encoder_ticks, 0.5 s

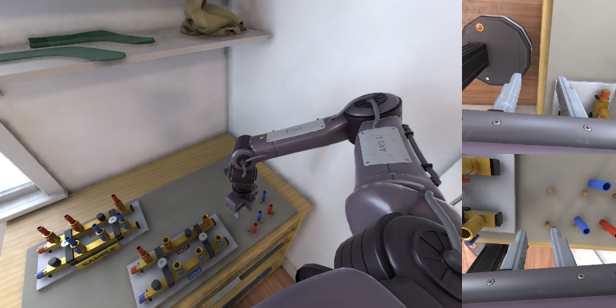R joints 97 61 -123 109 -64 -5 127, 413 -296 143, 0 0 -100, 17 -99 0, 30. L joints 100 55 -121 135 -69 -12 74, 307 197 184, 0 0 -100, 100 -4 0, 46. Torso joints 856. Base. Camera 125 -48 764, 61 -43 -67, -57 -82 0
3154,2740,649,3291,1325,1987,3489,30,3187,2676,671,3585,1260,1914,2890,46,856,0,0,2048

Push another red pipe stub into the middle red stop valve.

3090,2847,627,3311,1388,1920,3272,30,3190,2675,674,3585,1257,1920,2892,46,853,0,0,2048
